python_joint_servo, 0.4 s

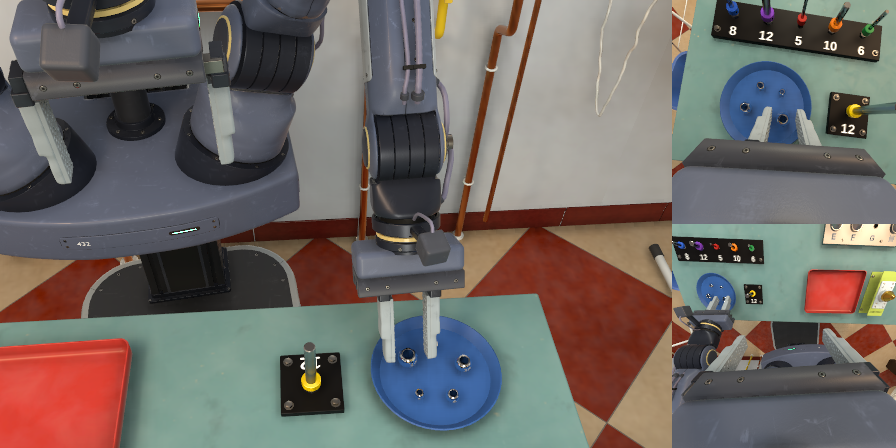R joints -51 44 -12 42 -7 108 40, 439 81 330, 0 0 -100, 0 -100 0, 110. L joints 9 16 -8 122 -28 10 1, 465 305 37, 50 -3 -87, -7 -100 0, 34. Torso joints 420. Camera 842 151 668, -67 13 -74, 19 98 0
right.servo_j([-0.888, 0.774, -0.205, 0.734, -0.124, 1.877, 0.701])
right.gripper.move(0.110)
left.servo_j([0.155, 0.280, -0.138, 2.122, -0.494, 0.172, 0.024])
left.gripper.move(0.034)
torso.move(0.420)

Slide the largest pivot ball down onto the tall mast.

left.servo_j([0.139, 0.321, -0.177, 2.133, -0.513, 0.115, 0.040])
